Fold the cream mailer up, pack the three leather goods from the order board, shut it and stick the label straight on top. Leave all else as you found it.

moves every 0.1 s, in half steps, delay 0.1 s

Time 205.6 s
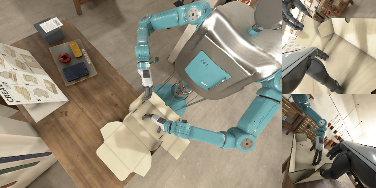C568 R539672310507590456516456412045t514517624i521577625m504577625e537662419 L551703275482597483573502431096t513510623i520395624m503394625e645651254

R506498492502498499500
R474508523496508499500
R454514541493514498500
R464512534496510499500t501500501
R485506511498504501500
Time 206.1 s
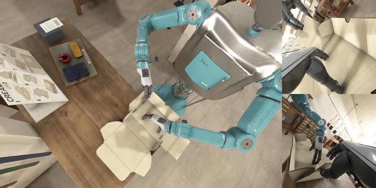C568 R534674314506589454511454412044t515518624i521577625m504577625e538661424 L551703275482597483573501431096t513510623i520395624m503394625e645651254

R497502499
Rt501500500
hold
Rt501500500
hold
R501500497
Rt501499499
hold
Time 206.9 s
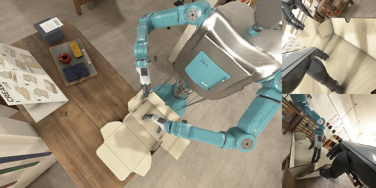C568 R534674315505588453511453412045t515517625i521577625m504577625e538660426 L551703275482597483573502431096t513510623i520395624m503394625e645651254

hold
hold
R477486520497506499500i500495500m500495500
R458468534496508499500
R461452516500500506500t500500501i500495500m500495500
R472448484504488513500i500495500m500495500
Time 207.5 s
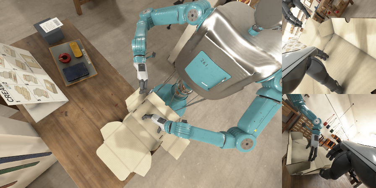C568 R529669319504588452508452413042t516516624i521573625m504573625e538657430 L551703275482597483573501431096t513510623i520395624m503394625e645651254

R476472455510480520500i500495500m500495500
R477500440513476523500t500506499i500497499m500498499
R478514436514474525500t500511498i500495499m500498499
R477516434514474525500t500505500i500499500m500499500
R477518434514474525500t500504501
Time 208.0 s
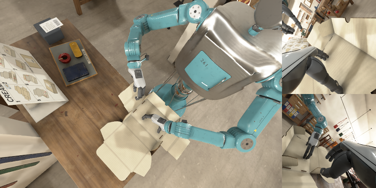C568 R522666305494592462537466413029t516523624i521566625m504568625e527654409 L551703275482597483573501431096t513510623i520395624m503394625e645651254

R478518436514474525500t500502501
R478516436515474527500t500507499i500496499m500498500
R478516436515474527500t501521494i499487496m500493498
R478520436514474525500t500501500i500501500m499500500
R479528439513476523500
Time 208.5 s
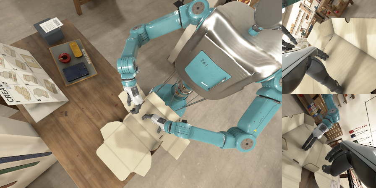C568 R516671290482594470560487421011t516535622i521559623m504564624e524650389 L551703275482597483573502431096t513510623i520395624m503394625e645651254

R484544455510482518500m500504501
R490558474505490511500i500503501
R495564489
R499562496
R500560500
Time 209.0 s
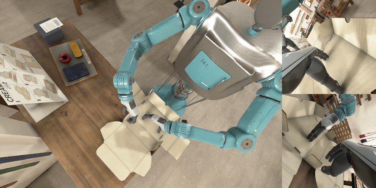C568 R513684282475593474570499428026t515526624i521567625m504567625e527648376 L551703275482597483573502431096t513510623i520395624m503394625e645651254

R500554500
R500536500
hold
hold
R497500499
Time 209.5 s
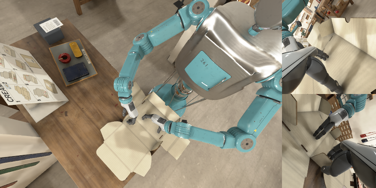C568 R513693282475593474570499428026t515526624i521567625m504567625e529652376 L551703275482597483573502431096t513510623i520395624m503394625e645651254

hold
Rt500504500i500497500m500498500
Rt500506500i500495500m500496500
Ri500495500m500496500
Rt500505500i500495500m500496500
Rt500504500i500495500m500496500
Rt499504500i500495500m500496500
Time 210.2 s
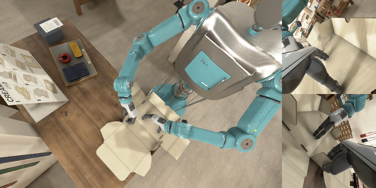C568 R513693282475593474570499428015t516532624i521562625m504563625e529652376 L551703275482597483573502431096t513510623i520395624m503394625e645651254

Rt499504500i500494500m500495500
Rt500505500i500494500m500495500
Rt500505500i500494500m500495500
Rt500505500i500495500m500495500
Rt500500499i500498499m500495500
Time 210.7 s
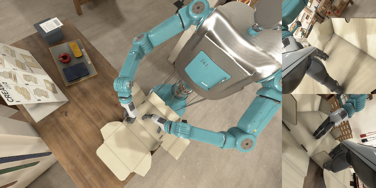C568 R513693282475593474570499428002t515538625i521554626m504556625e529652376 L551703275482597483573502431096t513510623i520395624m503394625e645651254

Rt500503499i500497499m499500500
Rt501513495i499491496m500498498
Rt503525491i499488495m500496497
R500500500t504531486i498485492m501493496
R503498503499498503500t503529487
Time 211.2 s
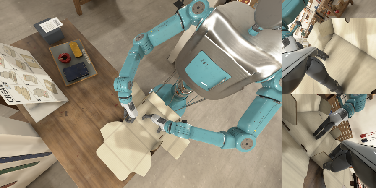C568 R513693282475593474570499428000t515538625i521550625m504553624e529652376 L551703275482597483573502431096t513510623i520395624m503394625e645651254

R506494506i497484492
R512494511497500503500t502527488
R515492514497500503500
R515490516497500503500
R518490517497500503500
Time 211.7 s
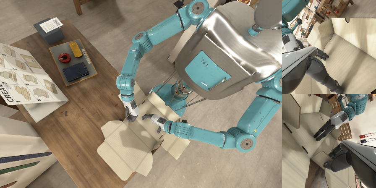C568 R515691284472592471570499428000t514540624i520552626m505553624e529654381 L551703275482597483573502431096t513510623i520395624m503394625e645651254

R521492521495500504500
R524494522495498504500
R524498522495498504500
R524500522495500504500
R524504524495500504500
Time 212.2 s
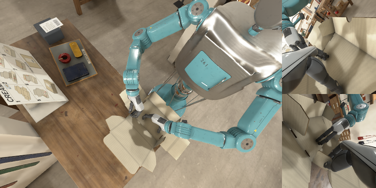C568 R519689289468589467570499429000t514540624i520552626m505553624e529656389 L551703275482597483572502431096t513511623i522395624m504394625e645651253

R524510524497500503500t506526488i500481491
R523514520497500503500 Lt502497501i499503501m500501500
R523518520499498503500 Lt502496501
R520522519498498501500
R518526517498500501500 Li499504501m500502500
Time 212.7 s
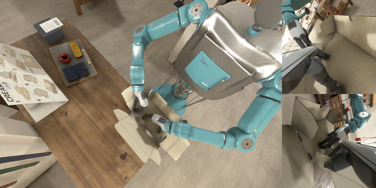C568 R524690294463585462570498429000t513541624i518553626m505553624e530659398 L551703275482597483572502431096t513512623i522394624m504394625e645651254

R513528515500500500500 Lt502497501i499503501m500501500
R510530512502500499500
R506528506 Lt502498501
R501528504 Lt502499501i499502501
R499526503t508525489i501480491
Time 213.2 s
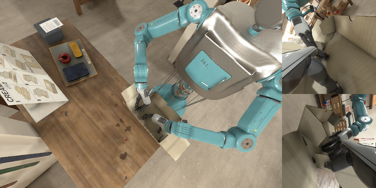C568 R528692297461583459570497429000t513541624i518553626m505553624e532661402 L551703275482597483572501431096t513511623i522393624m503394625e645651254

Rt505525488
Lm501500500
hold
R496520499 Lt502500500
R500512500508506498500
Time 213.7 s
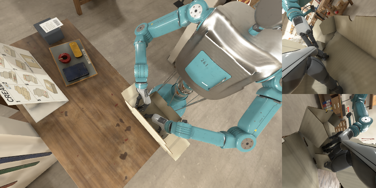C568 R528692298462583459570497429000t513541624i520553626m505553624e532661403 L551703275482597483572502431096t513511623i521394624m503394625e645651254

R507502502507512496500
R510504505
R513510507502504499500
R513512509500500500500
R511514509500500500500
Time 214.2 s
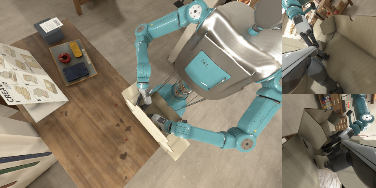C568 R529693299460584463565498424000t513541624i520553626m505553624e533662403 L551703275482597483572502431096t514512623i522394624m504395625e645651253

R508514506
R505514503
Rt506525489 Li499501500
hold
hold
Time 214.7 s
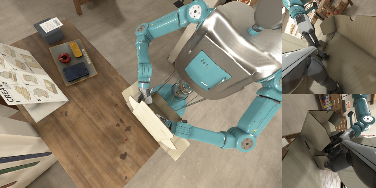C568 R530694299459583462565498424000t513541624i520553626m505553624e533662405 L551703275482597483572502431096t513512623i522395624m504394625e645651254

hold
L508472498t502500500i499499499m500499500e504482486
L511428503t502503499i499495498m500495498e507464475
L511394509t501507496i500490495m500492496
L514392510t500508496i501487494m500492496
L516400510509496501500
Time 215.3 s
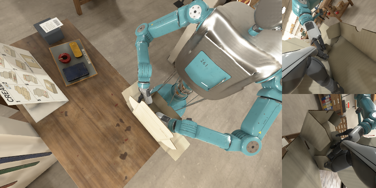C568 R530694299459583462565498424000t513541624i520553626m505553624e533662405 L553690276482597483573501431096t515515622i521394624m504390623e646645249

L518414505517492501500t502503498m500498499
L521446500524488503500i500495497
L520478496528484504500
L519496494533482505500i500496497
L519498494535482504500t499500500
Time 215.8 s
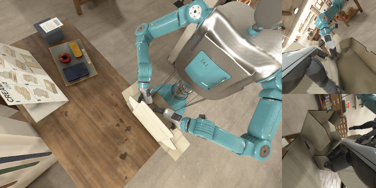C568 R530694299459583462565498424000t513541624i520553626m505553624e534662405 L558672278481598496578513439096t517520618i521388622m504385621e652641245

L519502494533482505500t498500500i500496497
L519502494533482506500i500496497
L519502494533482506500i500496497
Rt507526489i499481491 L519502492533484505500
L519502494533484505500
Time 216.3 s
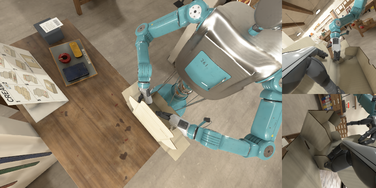C568 R530694299459583462565498424000t513541624i520553626m505553624e533662405 L563671277475594523585533460096t516520618i521388622m504385621e664647246

L519502494533482505500
L520502496533482505500
L519502494533482505500
L519504494533482505500e543514512
L520504496533482506500e543514512
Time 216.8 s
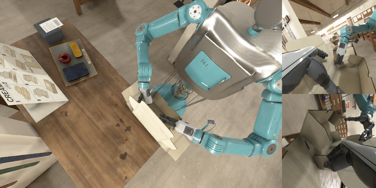C568 R530694299459583462565498424000t514541624i522553626m505553624e533662405 L568671277464581547588546488096t516520618i521388622m504385621e678653249

L520504496533482506500e543516516
L520504496533484505500e540520521
L520502496533484505500
L520502498533482505500
L520504498533482505500
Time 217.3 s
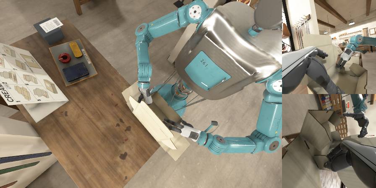C568 R530694299459583462565498424000t514541624i522552626m505553624e533662405 L573671276454564561586549514096t516520618i521388622m504385621e687657253

L520504498533482505500
L520504498533482506500
L520504498531482507500
L520504498531482505500
L518504498533484505500
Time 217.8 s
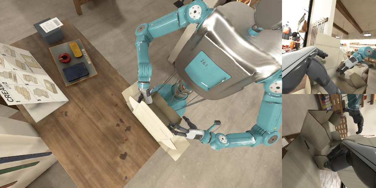C568 R530694299459583462565498424000t514541624i522552626m505553624e533662405 L578671276439540568578544545096t515520618i521388622m504385621e698664264

Rt508526488i498480491 L519504500533484506500
L519508500533482505500
L516536499526486504500
L512562498520490502500
L506550500511494501500
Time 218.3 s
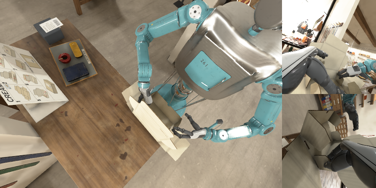C568 R530694299459583462565498424000t514541624i519553626m505553624e533662405 L582673276428520567569532564096t515520618i521388622m504385621e702671276

hold
hold
hold
R501516502 L498524501e493508511
R501520502 L498544501e484516522
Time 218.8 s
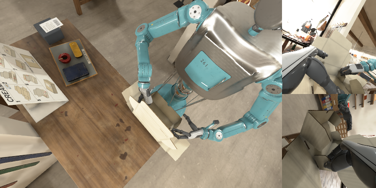C568 R530694299459583462565498424000t514541624i519553626m505553624e533662405 L583680276427517566567530568096t515520618i521388622m504385621e701675284

L492542496e481516519
L486528490502500499500
L482514483
L480506481501500497500
L480502481501500497500t497499500
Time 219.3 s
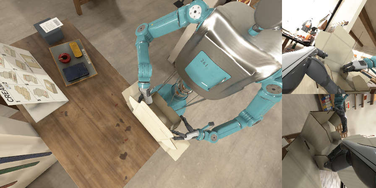C568 R530694299459583462565498424000t513541624i519553626m505553624e534663405 L581687274427516566568529568096t518521618i521388621m504385621e697678286

L480500481501500497500
L479500479503500497500
L479500479
L480500481501500497500
L480500483501500497500t498499501
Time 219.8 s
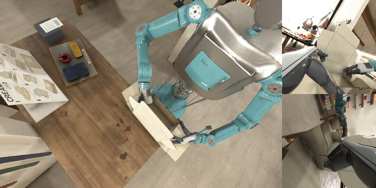C568 R530694299459583462565498424000t513541624i519553626m505553624e534663405 L576688269427516567568526568096t516520618i521388621m504385621e692678281

L486504490505500494500
L494510495508498491500
L499510498510498491500
L498508501508500491500
L496506501505500494500t500499500
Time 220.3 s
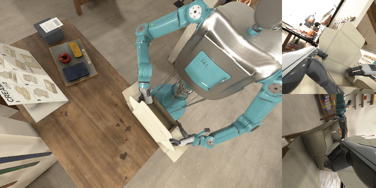C568 R530694299459583462565497424000t513541624i519553626m505553624e534663405 L573689267428517567569517570096t514521619i521388621m505385621e690676277

L493504504
Lt501499500m497501500
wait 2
Rt504514495i500490496m500497499 Lm496501501
Rt500499500i500499500m500499500
Ri500501500m500501500
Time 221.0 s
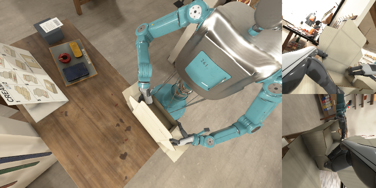C568 R530694299459583462565498424000t513541624i519553626m505553624e534663405 L573689267428517567570516570096t515520618i521388621m506385620e690676276

Rt501498500i500501500m500502500 Lt501499501m496502501
Rt501499500i500503500m500502500
Rt501499500i500504500m500503500 Lm496502500
Rt502493500i500513500m500509501
Rt502485499i501522497m500515501 Lm496502500
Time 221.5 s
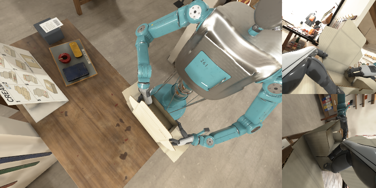C568 R530696300460584463565498424003t513537625i519553626m505556624e534663405 L573689267428517567570517570096t515521619i521388621m505385621e690676276

Rt502481499i502522497m500518501 Lt501498500
Rt501482500i502519499m500519501
Rt500486500i501513501m500515500
Ri500507501m500508500
Lm496503501
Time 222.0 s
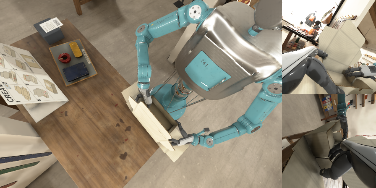C568 R530696300460584463566498424050t515515624i521580625m504580626e534663405 L573689267428517567570517570096t516519618i521388621m504385620e690676276

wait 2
Lm496503501
Lt500500501
L501506502t500500501
R506490506 Lt500500501m496503501
R517468516 Lt500499500
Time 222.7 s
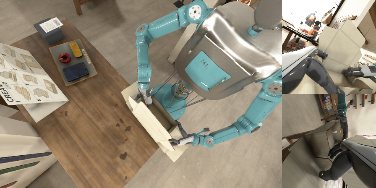C568 R530696300460584463565498424057t515511624i521583625m504583625e534663404 L573689267428517567570517570096t515521619i521387621m504385621e690676276

R522448525501502497500 Lm496504501
R523440528502504493500
R513446529504508486500
R501460529506512477500
R492470530506518471500
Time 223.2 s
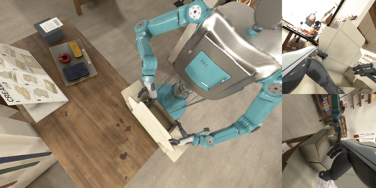C568 R535683307464587466562495422057t515511624i521583625m504583625e531659409 L573689267428517567569517570096t515520618i521387621m504385621e690676277

R490474528507518469500
R490476528509518468500
R487474527507518469500
R488476529507520469500
R488476529507520469500
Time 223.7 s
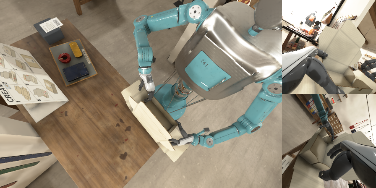C568 R534677314483595475547486413057t515511624i521583625m504583625e529655414 L573689267428517567570517570096t515520618i521387621m504385621e690676277

R488476529508518470500 Lt501500500
R488474529508518470500 Lm497504501
R488476529509518468500
R488476529509518468500 Lt501500500
R488476529507518469500
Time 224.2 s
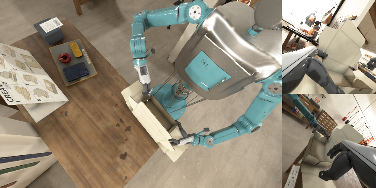C568 R532670323510598483524481405057t515511624i521583625m504583625e528650420 L573689267428517567569517570096t516520618i521387621m504386621e690676277

R489476531508518470500 Lt501500500
R491482524506514477500 Lt502500500
R495492512503508489500
hold
hold
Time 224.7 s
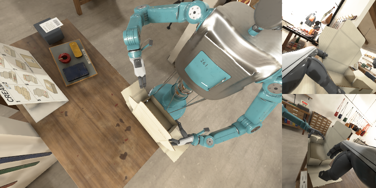C568 R530665329527595485509482402057t515511624i521583625m504583625e528648425 L573689267428517567569517570096t517521618i521387621m504386621e690676277

R499500498500500500500
R494502506500504492500 Lt501501500i500495497m497502500
R483508518498514480500 L498506501i500495496m497501499
R473512529497520471500 Lt500501499
R472514532497522470500 L499504503t499501500
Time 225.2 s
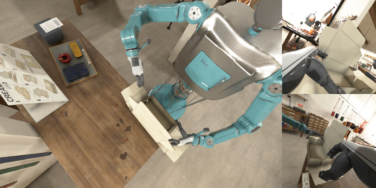C568 R528666332537591482498481402057t515511624i521583625m504583625e530647429 L572689267428517567570517570096t518522618i521386620m504385620e690676277

R472514530497520470500 L498504501m496501500
R472514530496520468500e523508528
R472514532496522468500e525510526
R474514531499522469500 Lt500499500
R474514531499522469500
